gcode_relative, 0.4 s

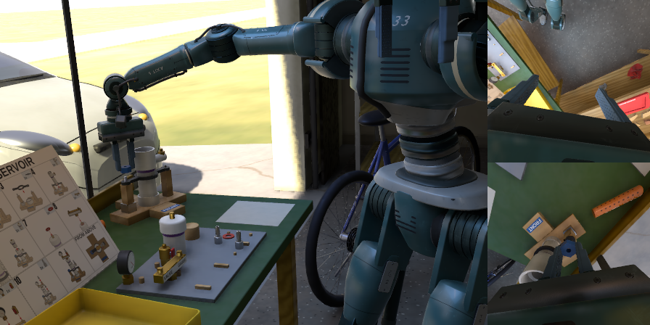R 465 -600 153, 0 1 -100, 100 -3 0, 26. L 300 292 482, 0 0 -100, 0 100 0, 110. Base. Camera 932 961 579, -45 -85 -26, -88 48 -6

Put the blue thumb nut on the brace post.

T1 G91 G1 X0.6 Y-1.0 Z-3.6 A0.0 B0.0 C0.0 S0.2
